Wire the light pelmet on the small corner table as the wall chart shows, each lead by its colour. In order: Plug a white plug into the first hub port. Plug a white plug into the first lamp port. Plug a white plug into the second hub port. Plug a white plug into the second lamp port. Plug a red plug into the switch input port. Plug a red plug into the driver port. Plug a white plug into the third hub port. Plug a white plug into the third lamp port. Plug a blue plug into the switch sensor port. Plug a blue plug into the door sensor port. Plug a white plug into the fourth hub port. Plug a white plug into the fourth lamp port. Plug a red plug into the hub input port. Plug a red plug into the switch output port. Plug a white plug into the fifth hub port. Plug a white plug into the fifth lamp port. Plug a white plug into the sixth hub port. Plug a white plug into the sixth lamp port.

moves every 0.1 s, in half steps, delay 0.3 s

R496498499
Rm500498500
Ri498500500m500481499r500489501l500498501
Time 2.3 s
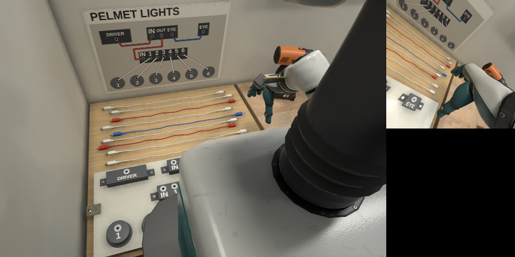C548 R558622387500600500474500596096t515488623i521606624m504606625r487607622l472604602e627526344

Ri496500500m500456485r500458494l502476507
Ri495500500m502446462r502437467l506446496
Rm502461457r503451448l507440468
Ri498500500m502484471l505464455
Rl501491466
Rm500499494l500501485
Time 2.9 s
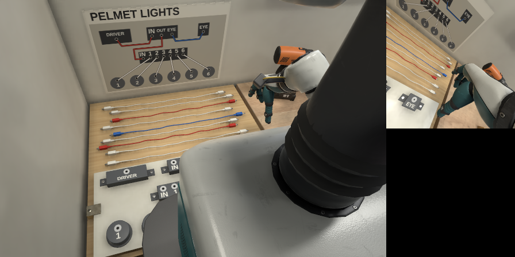C548 R558622387500600500474500596075t515488623i516605624m505551598r489548601l476560605e627526344

Rt500501500i500499500m500500495r500501495
R502496500t500512501i500489501l500500497
R504496501t500515501i500487501
Rt500514501i500485501
Rt500513500i500486500
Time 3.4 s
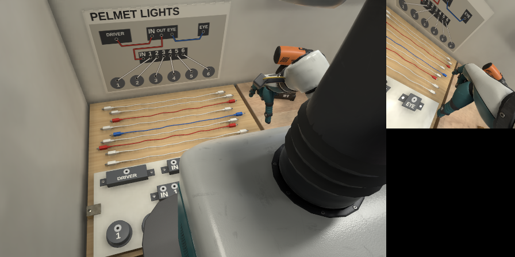C548 R558622387500600500474500596069t515489623i515604624m506543575r490540568l479539561e627526344

Rt500513500i500487500
Rt500513500i500488500
Rt500511500i500488500
Rt500509500i500488500
Rt500509500i500490500
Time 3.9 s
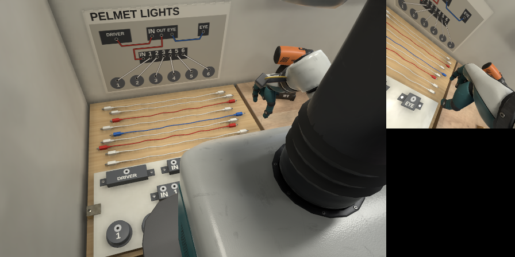C548 R559622387500600500474500596034t515513624i515580625m506543574r490540566l478539559e629527343

R496496499t500509500i500495500
R494496499t500503499i500495499
Rt501515496i502483495m500500498r500501498l501501498
Rt500506499i500494499m500501500r500500499l501501500
Rt501513497i502490497m500500498r500500498l500501498
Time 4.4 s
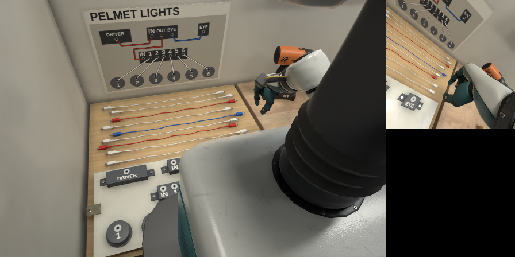C548 R559622387500600500474500596011t515528624i516565625m506543574r490540566l478539559e628526343

Rt499494502i498510503m500500501r500500501l500500501
R498496498
R498486498e507494495
R496470497e505478497
R496458499i500501500e505464497
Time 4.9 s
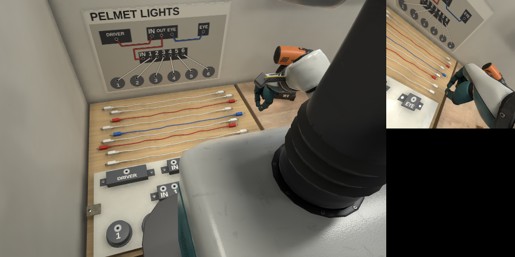C548 R559622387500600500474500596005t515533624i516561625m506544574r490540565l479539559e628526343

R496462497e504468499
R498478500e506484499
hold
R498500500
hold
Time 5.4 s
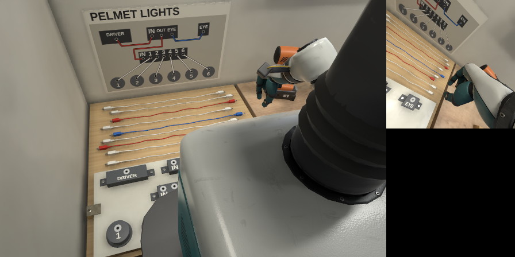C548 R558615387500600500474500596009t515530624i515563625m506544574r490540566l479539559e628520343

hold
hold
B500500501
B498499509
B496497524
B493495540
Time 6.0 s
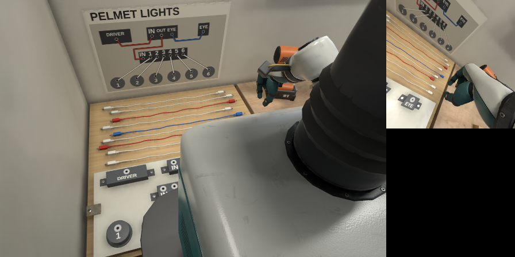C548 R559614387500600500474500596009t515530624i515563625m506544574r490540566l479539559e628519343

B490493554
B488492564
B488491570
B488491572
B488491571
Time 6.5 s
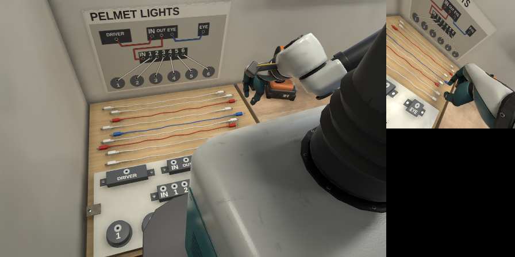C548 R547615388500600500461500592009t515530624i515563625m506544574r490540566l479539559e623519351

B489492566
B490493557
B492495542
B495497527
B498499512
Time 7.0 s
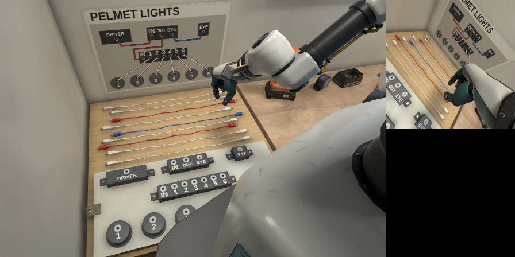C548 R526614385500600500440500580009t515530624i515563625m506544574r490540566l479539559e608519368

B499501511
B497502523
B494503539
B492503553
B491504564
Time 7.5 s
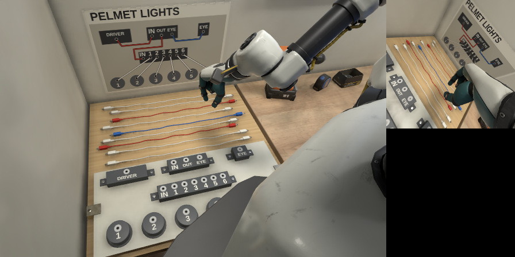C548 R519614382500600500433500574009t515530624i515563625m506544574r490540566l479539559e601519374

B490504571
B490504574
B490504572
B491504565
B492504556
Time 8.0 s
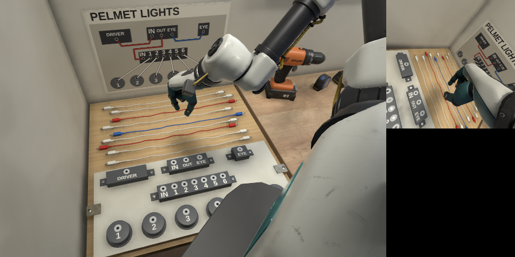C548 R497614371500600500419500558009t515530624i515563625m506544574r490540566l479539559e582519380

B494503543
B496502527
B498500512
hold
hold
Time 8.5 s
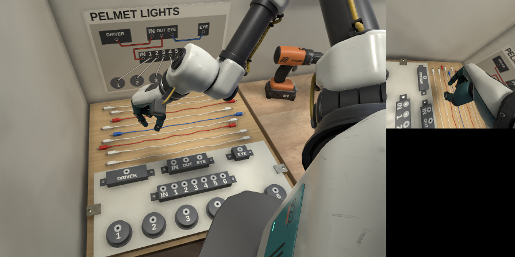C548 R479614356500600500409500541009t515530624i515563625m506544574r490540566l479539559e559519382

hold
hold
hold
E490497
E465489
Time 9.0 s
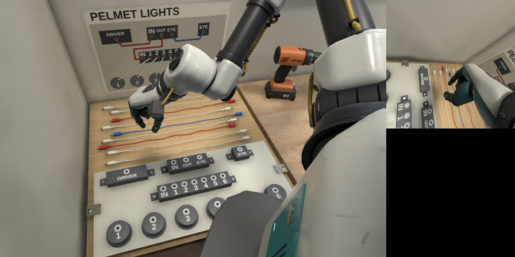C548 R479614355500600500408500540009t515530624i515563625m506544574r490540566l479539559e557519382

E431479
E401470
E387465
E393467
E419475
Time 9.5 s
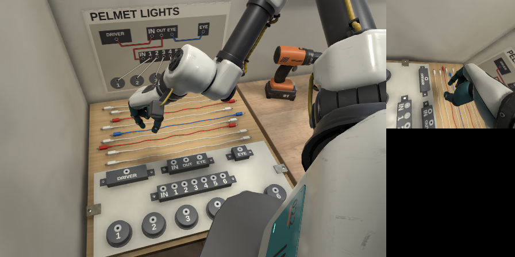C548 R479614355500600500408500540009t515530624i515563625m506544574r490540566l479539559e557519382

hold
hold
hold
hold
hold
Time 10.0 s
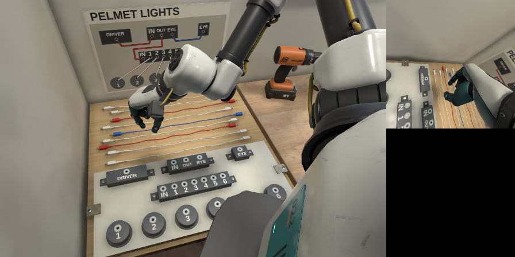C548 R479614355500600500408500540009t515530624i515563625m506544574r490540566l479539559e557519382

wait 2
R499498497
R499498502
R499500506502502501500
R500502515503504503500
R503504523505508504500
R506508531507510505500
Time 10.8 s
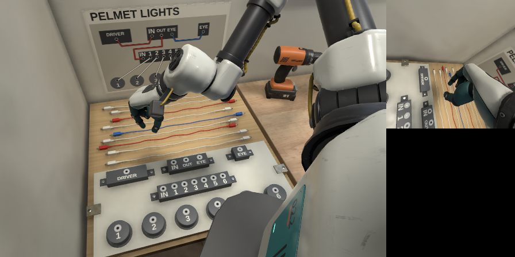C548 R479615356500600500408500540009t515530624i515563625m506544574r490540566l479539559e558520382

R510510537509510504500
R514514543509512504500
R518518549511516505500
R524522554511518505500
R532526560514522502500
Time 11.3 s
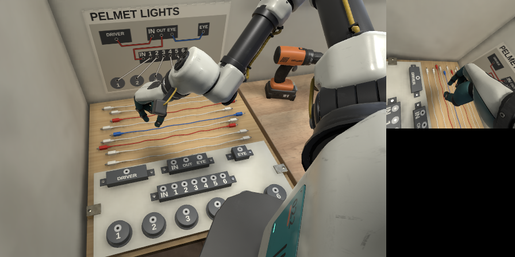C548 R480617364496600505411495546009t515530624i515563625m506544574r490540566l479539559e563527385

R543530561513524499500
R554534561514526498500
R562540558513528495500
R572544556514530493500
R580546551514530489500
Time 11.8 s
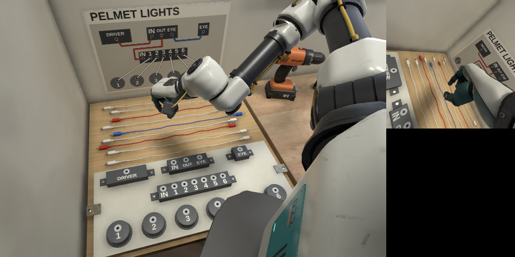C548 R489624379496599516421487560009t515530624i515563625m506544574r490540566l479539559e576543387

R588548543513530486500
R594548535512532483500
R598550526510532483500
R600548516508530482500e562574444
R600546507506528481500e558572438
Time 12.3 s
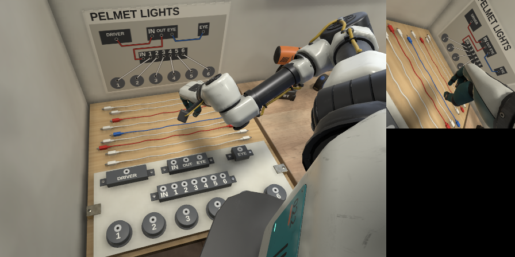C548 R509635393510596526438486577009t515530624i515563625m506544574r490540566l479539559e593565381

R594542500505528478500e549558439
R588536493503526479500e539550447
R582534488502524481500e534542447
R570526485501520483500e529532454
R559522485501516483500e524526460
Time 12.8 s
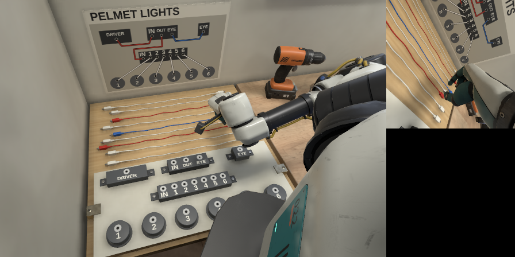C548 R535647396532591526457490590009t515530624i515563625m506544574r490540566l479539559e607581367

R548518486499512487500
R534512487500510489500
R519506491
R505502493499504497500
R499500497
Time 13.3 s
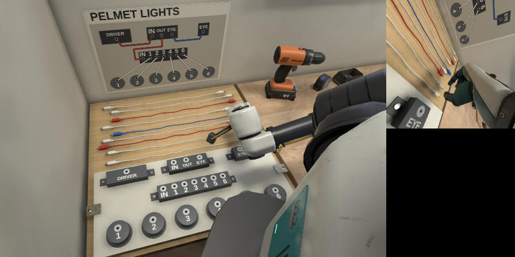C548 R552653392547586520469494595009t515530624i515563625m506544574r490540566l479539559e614589357

hold
hold
hold
hold
hold
R495498498
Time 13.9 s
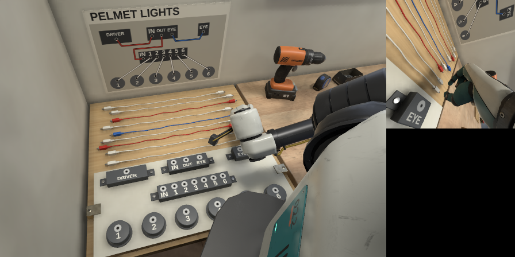C548 R555654391549585519472495596009t515530624i515563625m506544574r490540566l479539559e615590354

R492498499
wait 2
R496502498
R500516500503498499500
R504534502503496499500
R505546502
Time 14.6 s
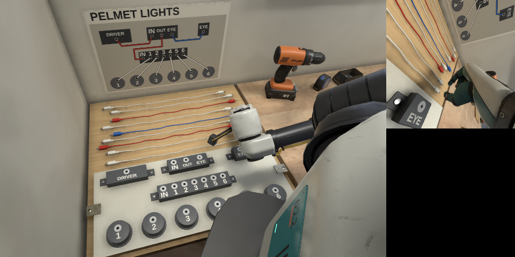C548 R554654391549585519472495596009t515530624i515563625m506544574r490540566l479539559e615592353

R502546501500496500500
R498538499
R496526498
hold
hold
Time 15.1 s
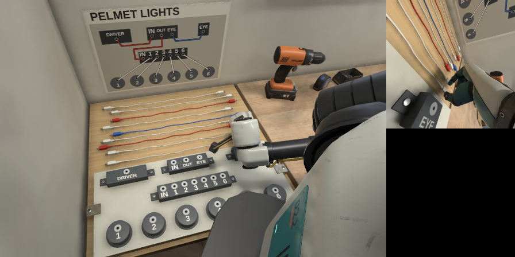C548 R555663392549585520469495595009t515530624i515563625m506544574r490540566l479539559e616602341

hold
Rt501500500
hold
R498498499
R499498502
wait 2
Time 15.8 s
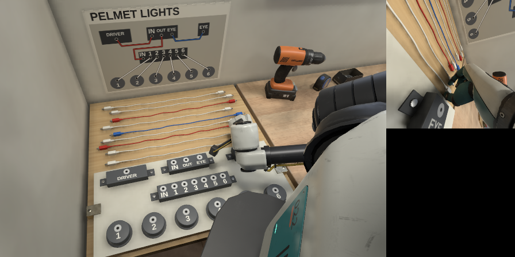C548 R555666392548585521469495595009t514530624i515563625m506544574r490540566l479539559e615606338

hold
R500498496t501505500i501495500
R502498495t500505500i500495500
Rt500505500i500494500
Rt500504500i500495500
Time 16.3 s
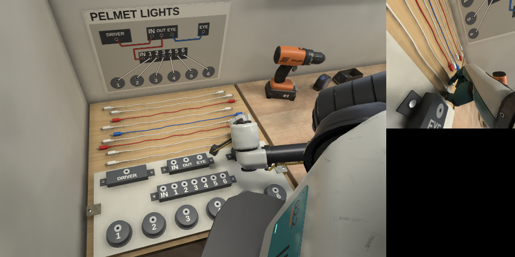C548 R556665392548585521469495595009t515530624i515563625m506544574r490540566l479539559e615605338

Rt500501499i500498499
Rt501505498i501494497m500500499r500500499l500500499
Rt501510497i502490496m500500497r500500497l500500497
Ri501491497
Rt501506499i501496499m500500497r500500497l501500498
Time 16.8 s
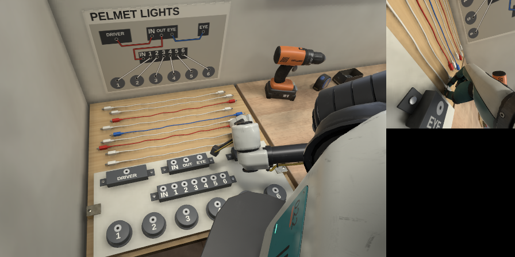C548 R556665392548585521469495595002t515534624i516558626m506544574r490540566l479539559e616604338

R496486498501500498500t501504499m500500497r500500497l501501498
R499464497502500496500m500500497l500501498
R486446502498498490500i500496499m500500497r500501498
R462436512488494484500l500500499
R438440523477490477500t500506498i500495498r499501499
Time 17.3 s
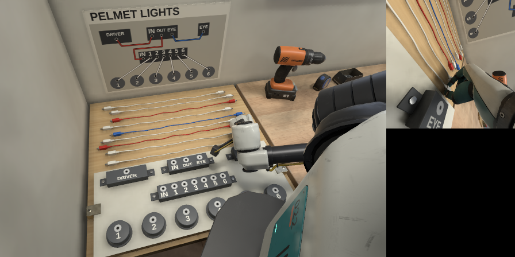C548 R556664392549585521469495595001t515534624i516558625m506544569r490540561l479540555e616602340

R428452529471488476500m500500499
R428464529467486481500t501504499i501496499
R435468528465484485500t501504499
R441468524465482489500t501505499i501495499
R447468520465482491500
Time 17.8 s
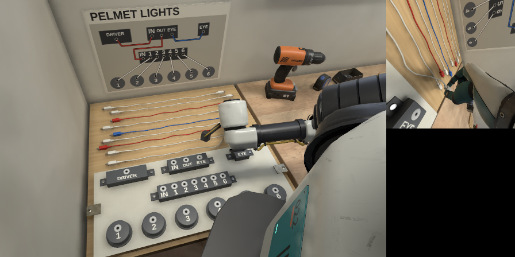C548 R548652396559580514464511593001t515535624i516558625m506544567r490541560l479540554e607602353

R451470511466482494500
R455470504464482497500
R455476493464482502500
R457484483464482506500
R456492472465482511500t500504499
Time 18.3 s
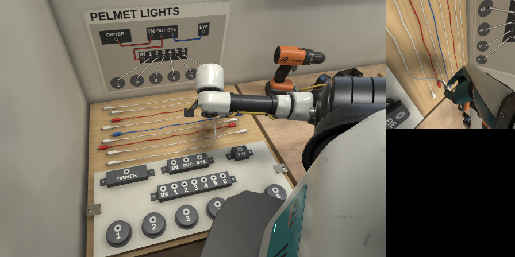C548 R533644401566575498452544576001t515535624i516558626m506544566r490541560l478540554e590601366

R459496464467482511500t501505498
R461498461466482513500t501507498i501493498m500500499r500501499l500501499
R460502456465484515500t501506498i501495498r500501498
R461502454467484516500t500505499i500495498
R463504451467484516500t501506498
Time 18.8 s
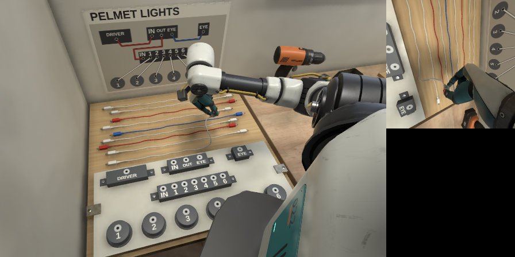C548 R523642395563577485439560551001t515535624i516558626m506544566r490541560l478540554e585598370

R464504449467484516500t501507498i501493498m500500499
R464504447466484518500t501508497i501492497m500501498r500501499l500500499
R465504445466484518500t501507498i501493498
R467504446466486518500t501506498i501494498m500500499r500500499
R469504447466486518500t501505499i501496499l501500500
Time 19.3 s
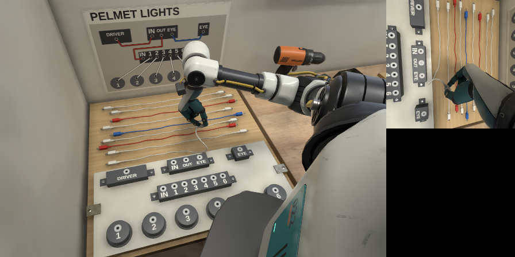C548 R515643385556578473426562526001t515535624i516558625m506544565r490542558l478541553e582599371

R470504445468486519500m500499501r500499501
R472504444468486519500t500504499m500499502l501499501
R474504445467486520500r500500502
R475504443467486520500t501504499m500500502l500500501
R477504444467486520500
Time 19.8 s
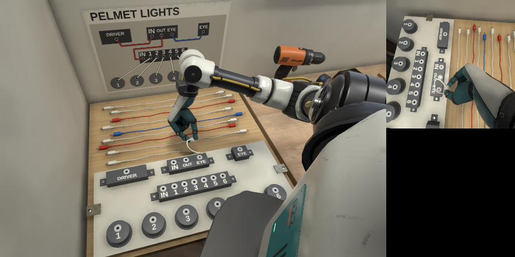C548 R506644371549576457416553498002t515535624i516558625m506545564r490542557l478541552e579603369

R477504444467488520500
R478502446467488520500
R480502447467488520500
R483502449468488519500
R484502452470488519500
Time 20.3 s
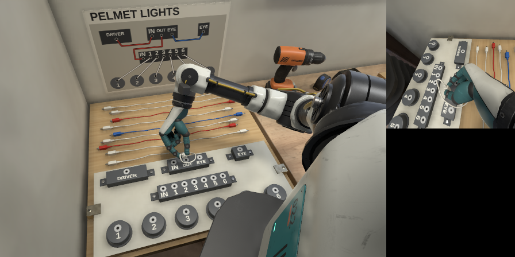C548 R500646356543569442410534474002t516534624i516558625m507544567r490542559l478541553e576608365

R486502457470488519500
R488502464473490517500
R491500470479492513500
R494498480487496510500
R498498486490498507500
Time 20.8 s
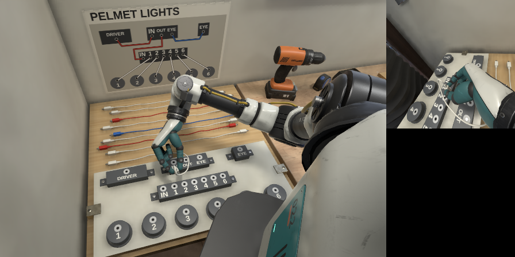C548 R496646344538559429409509458002t516534624i516558625m507544567r490542559l478541553e572615359

R499498493
hold
hold
hold
hold
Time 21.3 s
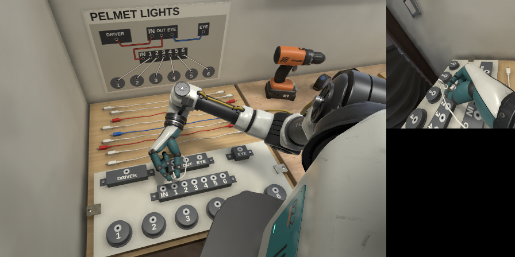C548 R494646339537552423411497455002t516534624i516558625m507544567r490542559l478541553e570618356

R501498498
R502498496
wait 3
R503510499
R504520500
R503526499
R501522498
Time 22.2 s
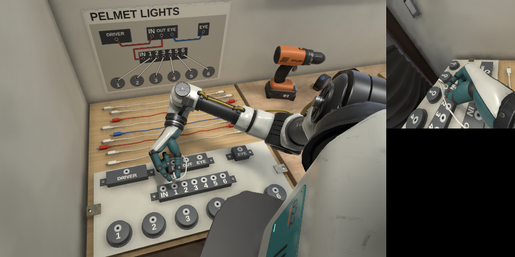C548 R495646339537553423411497455002t516534624i516558625m507544567r490542559l478541553e570618356

R498516499
R498510499
hold
hold
Rt499506498i500494498m500500499
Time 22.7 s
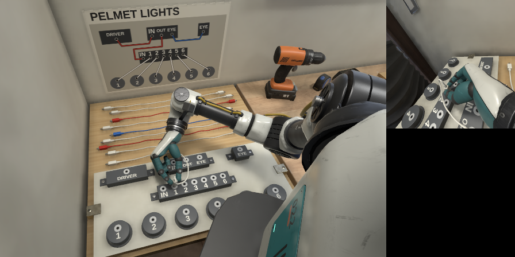C548 R495652339537552423411497455002t516534624i516558625m507544567r490542559l478541553e568620353

Rt499507498i500493498m500500498r500500499l500500499
Rt499508498i501492497r500500498
Rt501515495i503485494
Rt502524490i505476489
R501500498t502528488i505474487m500501499l501501499
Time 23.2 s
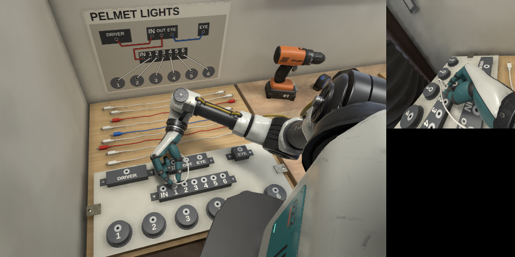C548 R495653340537552423411497455001t516535624i516558625m507544566r490542559l478541553e568620353

R501502498t502524490i505476489m500501498r500501499
R501504498t502527488i505474487
R501504498r500501499l500500499
R501504498t502526488
hold
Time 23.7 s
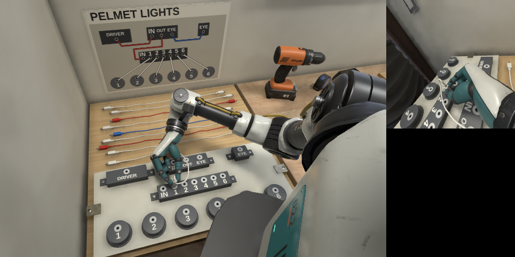C548 R495653340537552423411497455000t516536624i516557625m507545564r490543557l479542552e568620353

hold
R502506496
R502510496
R502514496
R503514497
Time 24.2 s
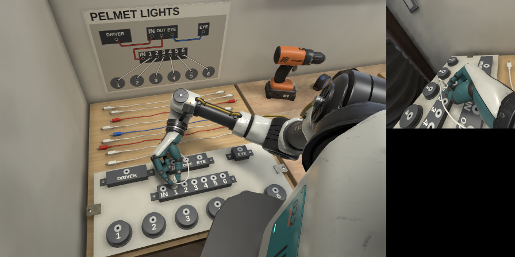C548 R495653340537552423411496455000t517537623i517557625m507545563r490543556l478542551e568620353

R503514497
R505514498t499525489i505473486
hold
hold
R502504496t499519493i504479491
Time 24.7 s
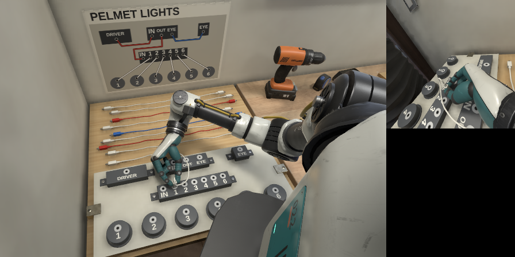C548 R495655340537552423411496455000t518537623i517557625m507545563r490543556l478542551e568621352

R499500497t499507498i501492498
R499498497t500499500i500501500
R501496498t501497500i500503500
Rt500496500i499504500
Ri500503500
hold
